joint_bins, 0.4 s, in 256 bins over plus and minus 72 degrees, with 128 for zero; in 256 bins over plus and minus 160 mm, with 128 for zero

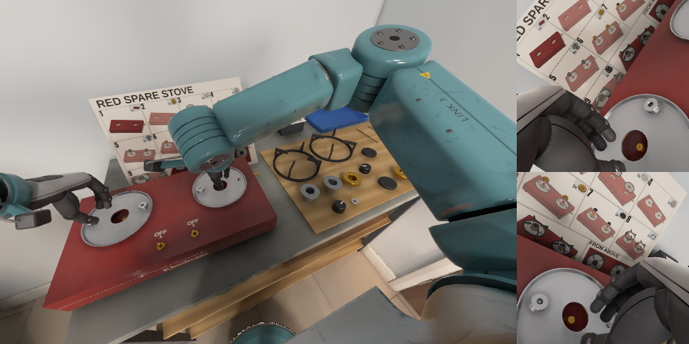R joints 118 19 -102 116 68 -95 122, 488 -58 945, 1 4 -100, 91 -41 0, 24, tips 15 28 124, 23 66 125, 6 67 125. L joints 115 62 -100 126 66 -64 53, 503 216 944, 1 3 -100, -95 31 0, 22, tips 15 -28 125, 23 -65 126, 7 -65 126. Torso joints 221. Base. Head -23 46. Camera 179 -31 1275, 64 -27 -72, -39 -92 0

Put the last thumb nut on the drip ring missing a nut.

132 178 122 158 118 170 57 63 128 128 128 128 128 128 128 128 128 129 96 127 124 124 82 207 58 128 128 128 128 128 128 128 128 128 128 128 128 128 128 128
